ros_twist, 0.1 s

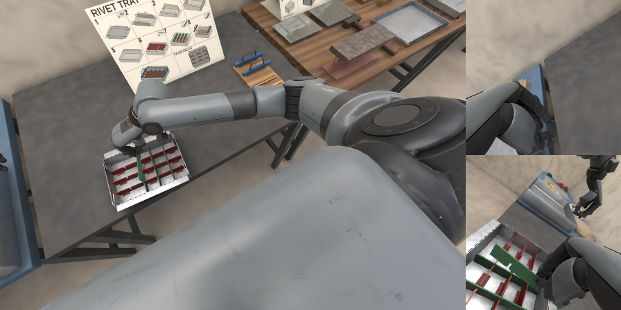R 491 92 889, 3 8 -100, 20 98 8, 0, tips 16 42 123, 24 54 125, 6 53 124, -14 43 56. L 597 414 949, 0 0 -100, -96 -28 0, 12, tips 16 -32 123, 25 -61 125, 6 -61 125, -13 -40 67. Base. Camera 103 -30 1457, 36 -21 -91, -50 -87 0

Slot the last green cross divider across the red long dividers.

right_twist: {linear: {x: -0.048, y: 0.198, z: -0.010}, angular: {x: 0.01, y: -0.01, z: 0.49}}
right_gripper: {position: 0.000}
right_thumb: {thumb_x: 0.000, thumb_y: 0.000, thumb_z: 0.000}
right_index: {index_x: 0.000, index_y: 0.000, index_z: 0.000}
right_middle: {middle_x: 0.000, middle_y: 0.000, middle_z: 0.000}
right_ring: {ring_x: 0.000, ring_y: 0.000, ring_z: 0.000}
left_twist: {linear: {x: 0.000, y: 0.000, z: 0.000}, angular: {x: 0.00, y: 0.00, z: 0.00}}
left_gripper: {position: 0.012}
left_thumb: {thumb_x: 0.000, thumb_y: 0.000, thumb_z: 0.000}
left_index: {index_x: 0.000, index_y: 0.000, index_z: 0.000}
left_middle: {middle_x: 0.000, middle_y: 0.000, middle_z: 0.000}
left_ring: {ring_x: 0.000, ring_y: 0.000, ring_z: 0.000}
cmd_vel: {linear: {x: 0.000, y: 0.000}, angular: {z: 0.00}}
